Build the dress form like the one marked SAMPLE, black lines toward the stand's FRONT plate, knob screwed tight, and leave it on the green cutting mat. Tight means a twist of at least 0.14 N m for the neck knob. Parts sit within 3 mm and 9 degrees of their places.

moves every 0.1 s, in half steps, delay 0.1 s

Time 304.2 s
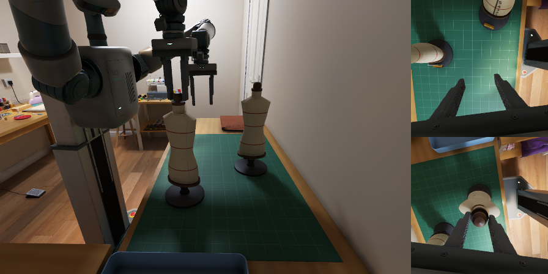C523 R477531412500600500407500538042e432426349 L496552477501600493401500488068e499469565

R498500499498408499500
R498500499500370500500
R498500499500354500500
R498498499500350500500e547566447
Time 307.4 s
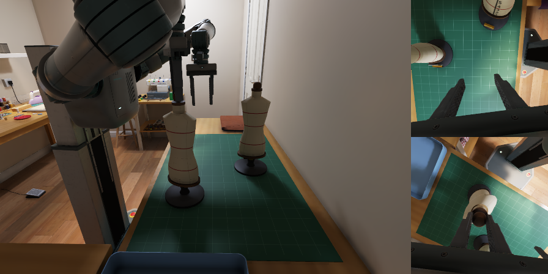C523 R477530412500600500468500595031e470484331 L496552477501600493401500488068e499469565

R498498499500506500500
R498498499500542500500
R498498499500586500500e481470494
R498498499500620500500
R498498499500636500500
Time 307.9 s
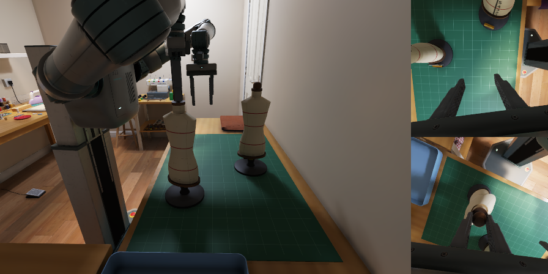C523 R477530412500600500485500599031e470483330 L496552477501600493401500488068e499469565

R498498499501640498500e470454495
R498498499501642498500
R498498499501644498500e468450497
R498498499501644498500
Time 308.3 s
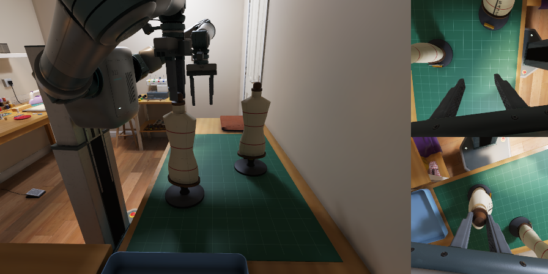C523 R477530412500600500556500583031e465475329 L496552477501600493401500488068e499469565

R498498499501644498500e470452502
R498498499501642498500
R498498499501642498500e470452504
R498498499501642498500
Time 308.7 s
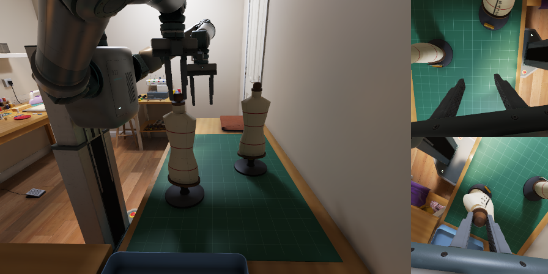C523 R477530412500600500598500519031e460467329 L496552477501600493401500488068e499469565

R498498499501644498500e469452508
R496498499500644500500
R496500499500644500500e468450511
R496500499500644500500
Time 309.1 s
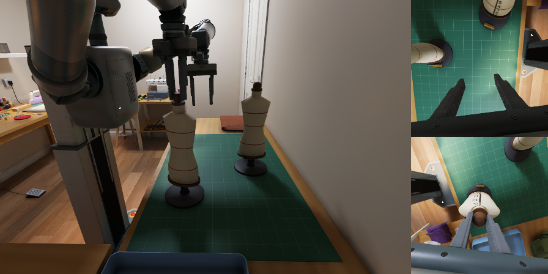C523 R477530412500600500583500445031e455460330 L496552477501600493401500488068e499469565

R496500499498644499500
R496500499498642499500e469450520
R496500499498642499500
R496500499501642498500
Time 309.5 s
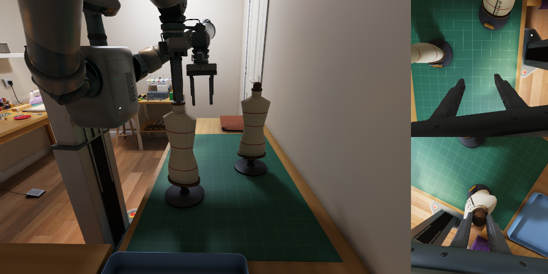C523 R477530412500600500511500401031e449450333 L496552477501600493401500488068e499469565

R496500499500644500500e467446528
R496500499500644500500
R496500499498644499500
R498498499498638499500
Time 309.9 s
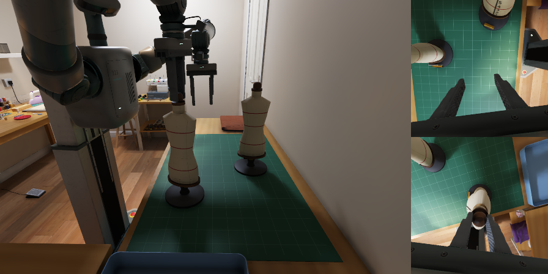C523 R477531412500600500446500416031e444444336 L496552477501600493401500488068e499469565

R498498499498602499500
hold
hold
R498498499500510500500
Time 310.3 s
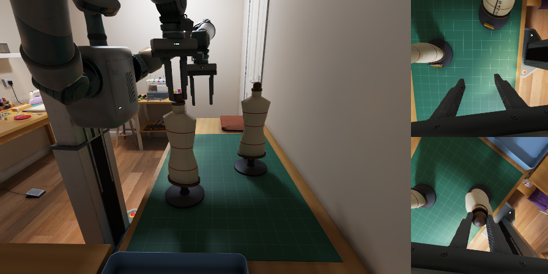C523 R477531412500600499408500461031e440437340 L496552477501600493401500488068e499469565

hold
hold
R498498499500502500529
hold
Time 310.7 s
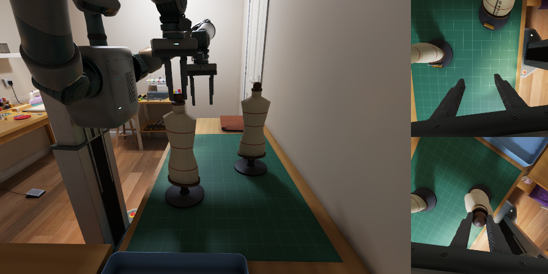C523 R477531412500600499407500464031e440437340 L496552477501600493401500488068e499469565

hold
hold
R496496501
R496482501e491494504
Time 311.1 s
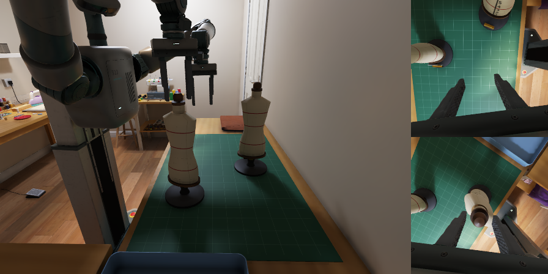C523 R477531412500600499406500465060e440437340 L496552477501600493401500488068e499469565

R496462501e483490501
R492436498500498500500e470486497
R486416492500494500500e463492485
R462418472500482500500e462520453
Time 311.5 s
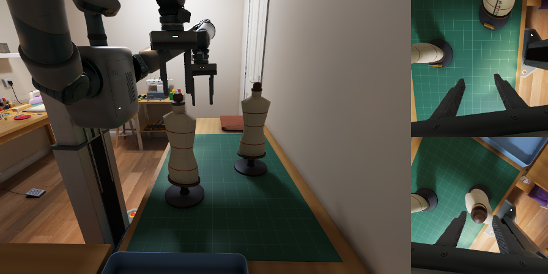C523 R477524412500600500406500465060e437435340 L496552477501600493401500488068e499469565

R441430454500470500500e452540430
R421454435500462500500
R411474426500458500500
R411486426500458500500
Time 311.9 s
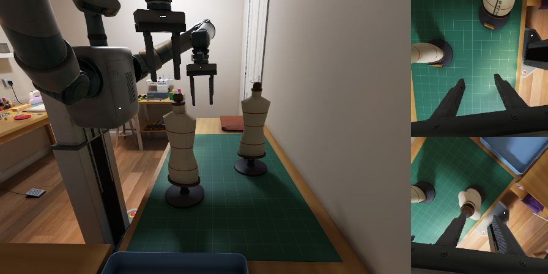C523 R468514404500600500413500451060e429439331 L496552477501600492401500488068e499469565

R416494432498458501500e453574420
R428498441498464501500e463570433
R443500454498472501500
R463500470499482502500
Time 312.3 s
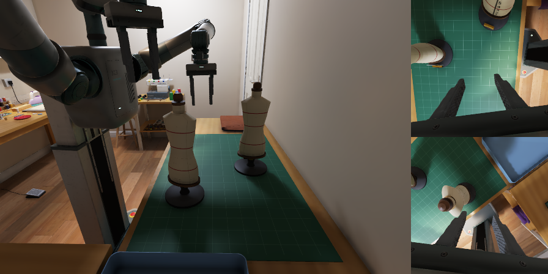C523 R455513392501600500427501432060e418452316 L496552477501600493401500488068e499469565

hold
hold
hold
hold
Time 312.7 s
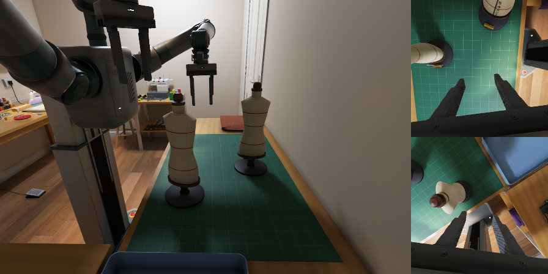C523 R453513390500600500430500429060e417455314 L496552477501600493401500488068e499469565

hold
hold
hold
R497498503
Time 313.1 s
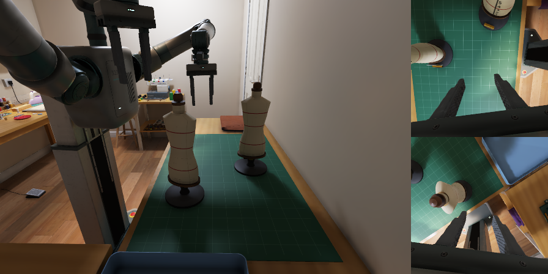C523 R453513390500600500430500429060e417454314 L496552477501600493401500488068e499469565

hold
hold
hold
hold
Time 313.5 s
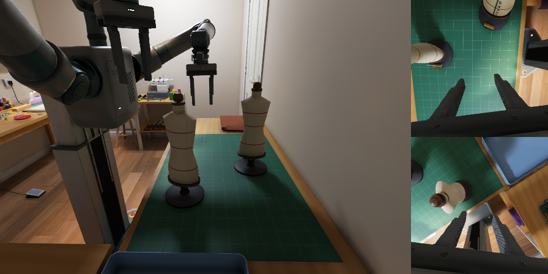C523 R453513390500600500430500429060e417454314 L496552477501600493401500488068e499469565

done
